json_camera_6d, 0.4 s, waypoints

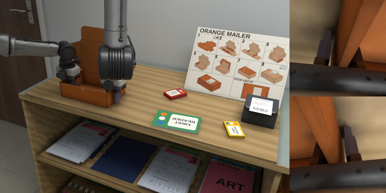R -132 7 1207, -2 88 47, 91 21 -36, 24. L -341 -42 1290, -2 88 47, 91 21 -36, 24. Base. Camera 1404, 2 -88 -47
{"right": {"position": [-0.132, 0.007, 1.207], "rotation": [0.413, -0.419, 0.808, 0.910, 0.210, -0.357], "gripper": 0.024}, "left": {"position": [-0.341, -0.042, 1.290], "rotation": [0.415, -0.416, 0.809, 0.909, 0.213, -0.358], "gripper": 0.024}, "base": [0.000, 0.000, 0.000]}

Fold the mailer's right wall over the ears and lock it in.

{"right": {"position": [-0.131, -0.014, 1.196], "rotation": [0.403, -0.422, 0.812, 0.915, 0.205, -0.347], "gripper": 0.032}, "left": {"position": [-0.342, -0.060, 1.280], "rotation": [0.397, -0.421, 0.815, 0.918, 0.198, -0.345], "gripper": 0.032}, "base": [0.000, 0.000, 0.000]}
